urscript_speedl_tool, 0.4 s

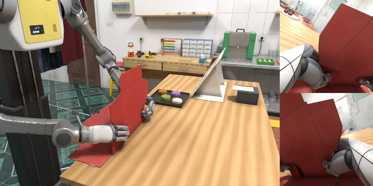R -85 464 784, 51 46 73, 86 -26 -44, 0, tips 21 60 128, 24 73 135, 7 70 135, -12 67 131. L -1 460 946, -37 34 -86, -92 -2 39, 3, tips 17 -43 132, 25 -62 134, 6 -63 134, -11 -63 132. Base. Camera 1366, -1 35 94, 100 1 0

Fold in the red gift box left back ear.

speedl(in_tool([-0.001, 0.000, -0.001, 0.00, 0.00, 0.00]), a=5) # right
rq_move(255) # right
set_thumb([0.000, 0.000, 0.000]) # right
set_index([0.000, 0.000, 0.000]) # right
set_middle([0.000, 0.000, 0.000]) # right
set_ring([0.000, 0.000, 0.000]) # right
speedl(in_tool([-0.008, 0.018, -0.029, -0.02, -0.01, -0.02]), a=5) # left
rq_move(236) # left
set_thumb([-0.001, 0.013, 0.002]) # left
set_index([0.001, -0.012, 0.001]) # left
set_middle([0.000, -0.011, 0.001]) # left
set_ring([0.000, -0.011, 0.000]) # left
set_base([0.000, 0.000, 0.000])
